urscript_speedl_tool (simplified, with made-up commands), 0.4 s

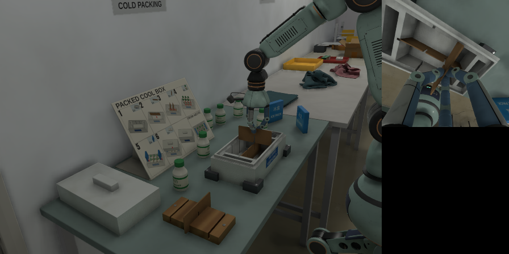R 213 433 1010, 0 100 -3, 58 2 81, 1, tips 0 -11 146, 7 3 146, -6 3 146. Base. Camera 566, -2 38 93, 100 6 0

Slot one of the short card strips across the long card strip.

speedl(in_tool([0.000, 0.000, 0.005, 0.00, 0.00, 0.00]), a=5)
rq_move(255)
set_thumb([0.000, 0.000, 0.000])
set_index([0.000, 0.000, 0.000])
set_middle([0.000, 0.000, 0.000])
set_base([0.000, 0.000, 0.000])
